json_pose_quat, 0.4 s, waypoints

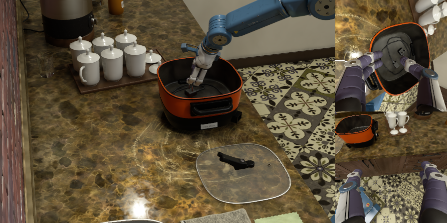R 598 -286 269, 59 54 -61, 67 -74 -1, 126, tips 0 -75 146, 12 74 147, -12 74 147. L 733 364 236, 47 -20 -86, 36 -84 40, 38, tips 0 28 145, 12 -27 147, -12 -27 147. Camera -19 1763 1158, 43 -71 -56, -85 -52 0
{"right": {"position": [0.598, -0.286, 0.269], "rotation": [0.165, -0.837, -0.319, -0.412], "gripper": 0.126, "thumb": [0.000, -0.075, 0.146], "index": [0.012, 0.074, 0.147], "middle": [-0.012, 0.074, 0.147]}, "left": {"position": [0.733, 0.364, 0.236], "rotation": [0.160, 0.937, 0.228, 0.210], "gripper": 0.038, "thumb": [0.000, 0.028, 0.145], "index": [0.012, -0.027, 0.147], "middle": [-0.012, -0.027, 0.147]}}

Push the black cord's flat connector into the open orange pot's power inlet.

{"right": {"rotation": [0.165, -0.838, -0.319, -0.411]}, "left": {"position": [0.739, 0.284, 0.231], "rotation": [0.123, 0.909, 0.395, 0.042], "thumb": [0.000, 0.028, 0.146]}}
